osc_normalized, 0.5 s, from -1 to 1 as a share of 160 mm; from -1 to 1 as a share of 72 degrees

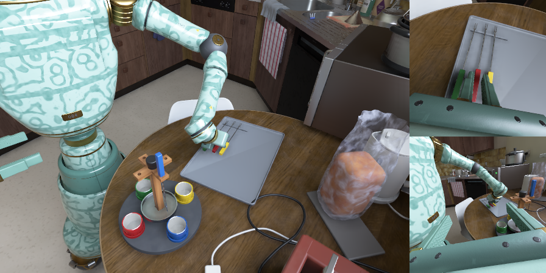R 376 -107 262, -22 97 -7, 97 22 11, 110. L 358 426 35, -35 57 -74, 85 53 0, 16. Base. Camera 938 8 648, -65 41 -64, 52 85 1

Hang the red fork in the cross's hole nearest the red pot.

[0.000, 0.000, 0.000, 0.000, 0.000, 0.000, -1.00, -0.002, 0.008, -0.074, 0.000, 0.000, 0.000, 0.71, 0.000, 0.000, 0.000]
